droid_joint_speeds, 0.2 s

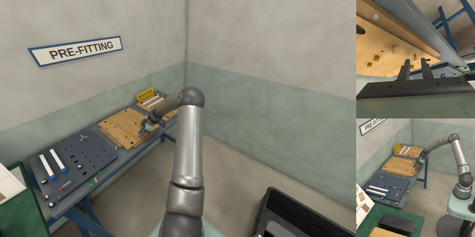R joints 61 51 32 92 24 44 -107, 575 -244 28, 42 50 -76, -77 64 0, 25. Torso joints 471. Base. Camera -13 84 673, 49 -60 -63, -78 -63 0

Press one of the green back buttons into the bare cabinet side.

[-0.05, -0.23, 0.08, 0.23, -0.02, 0.01, 0.05, 0.77, 0.000, 0.000, 0.000, 0.00]
